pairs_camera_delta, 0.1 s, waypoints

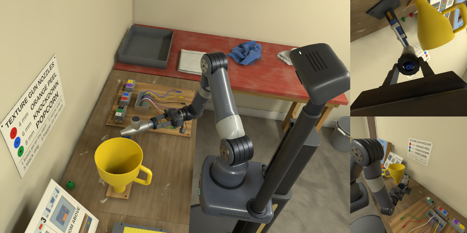R -93 31 1415, -87 27 -41, 49 48 -73, 53. Base. Camera 1186, 10 -73 -68

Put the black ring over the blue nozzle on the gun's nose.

position x=-4 y=+1 z=-3 rotation rx=+0.1 ry=+0.3 rz=+0.2 grip=-11 | base forward=+0 left=+0 turn_left=+0.0
